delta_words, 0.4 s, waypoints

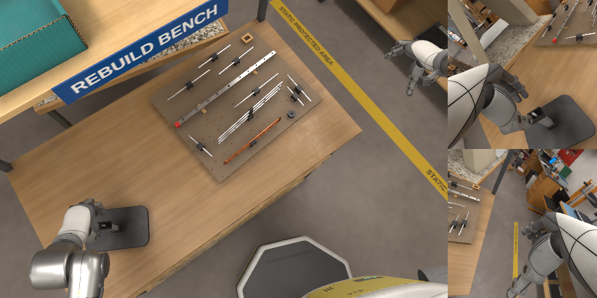R 494 823 484, 0 100 0, -23 0 97, 104, tips 9 -10 133, 25 112 135, 7 113 135, -11 113 131. L -336 915 81, 0 100 0, 12 0 -99, 34, tips 14 -25 134, 26 -75 135, 7 -75 135, -11 -43 69. Base. Camera 1098, 0 95 30, 100 0 0

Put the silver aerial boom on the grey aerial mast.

R right 0 L right 33 up 20 away 49 tipnear 1t500500500i500500500m500500500r500500503 B500500500
